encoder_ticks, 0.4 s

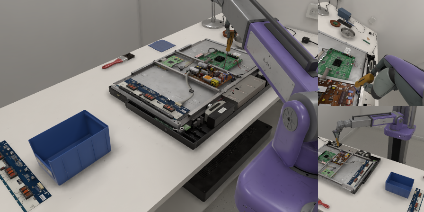R joints 34 98 199 -30 -87 75, 596 -478 1074, 7 6 -100, -33 -94 -8, 3, tips 16 29 122, 16 61 122, 7 33 70, -8 29 64, -18 31 57. Torso joints 689. Camera -46 626 1596, 57 -56 -59, -71 -70 -2
2441,3163,199,1701,1059,2896,3,16,29,122,16,61,122,7,33,70,-8,29,64,-18,31,57,689

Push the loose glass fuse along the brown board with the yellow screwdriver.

2494,3173,191,1795,1030,3003,0,19,61,107,22,28,107,7,33,71,-8,29,64,-17,31,57,689
